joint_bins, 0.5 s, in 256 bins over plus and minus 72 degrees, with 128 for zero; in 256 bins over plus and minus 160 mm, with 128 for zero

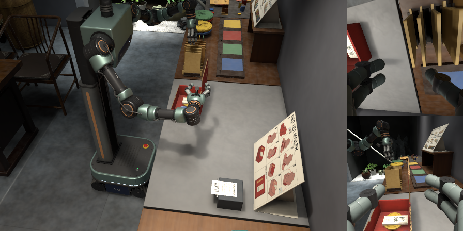R joints 35 22 67 110 -99 13, 576 -180 1115, 0 100 0, 100 0 0, 55, tips 0 -37 145, 12 36 147, -12 36 147. L joints 19 57 114 74 -106 -74, 467 375 1069, 18 -21 -96, 20 96 -18, 56, tips 0 37 146, 12 -36 146, -12 -36 146. Torso joints 750. Base. Camera 712 -1455 2054, -16 73 -67, 98 20 -1

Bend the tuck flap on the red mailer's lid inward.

129 127 121 126 126 122 57 128 139 128 128 116 128 128 116 128 135 111 109 144 127 158 57 128 116 128 128 141 128 128 139 128 128 128 128 128
